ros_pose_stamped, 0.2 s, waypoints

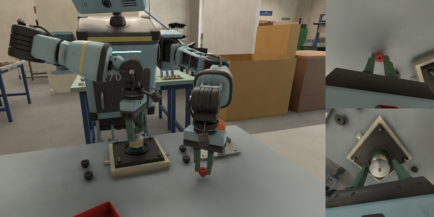R 458 -1 102, 0 0 -100, 85 -53 0, 70. L 624 169 35, 1 0 -100, -67 -74 0, 24. Base. Camera 1122 -93 404, -91 26 -31, 27 96 -1
right_pose: {position: {x: 0.4582, y: -0.0007, z: 0.1016}, orientation: {x: 0.874, y: 0.486, z: -0.001, w: 0.000}}
right_gripper: {position: 0.0705}
left_pose: {position: {x: 0.6236, y: 0.1690, z: 0.0352}, orientation: {x: -0.933, y: 0.361, z: -0.003, w: 0.001}}
left_gripper: {position: 0.0243}
base: {forward: 0.0000, left: 0.0000, turn_left: 0.000}

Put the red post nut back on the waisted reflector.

right_pose: {position: {x: 0.4582, y: -0.0016, z: 0.1343}, orientation: {x: 0.874, y: 0.486, z: -0.001, w: 0.000}}
left_pose: {position: {x: 0.6104, y: 0.1562, z: 0.0634}, orientation: {x: -0.977, y: 0.215, z: 0.001, w: 0.000}}
left_gripper: {position: 0.0005}
base: {forward: -0.0001, left: 0.0000, turn_left: 0.000}
